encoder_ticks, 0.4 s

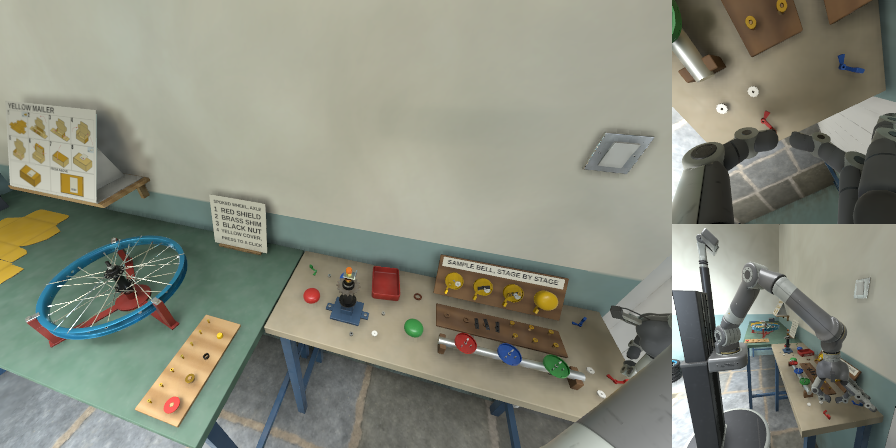R joints 48 34 0 92 -12 55 -32, 481 -460 62, 10 -7 -99, 84 -52 13, 13, tips 0 -19 158, 30 122 160, 0 17 160, -30 125 157. Torso joints 653. Base. Camera 24 175 734, 76 17 -62, 22 -98 0
2599,2437,2049,3096,1910,2669,1679,13,0,-19,158,30,122,160,0,17,160,-30,125,157,653,0,0,2048

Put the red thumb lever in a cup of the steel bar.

2740,2465,2185,3068,1862,2710,1245,13,0,-19,157,30,126,156,0,17,160,-30,125,157,653,0,0,2048
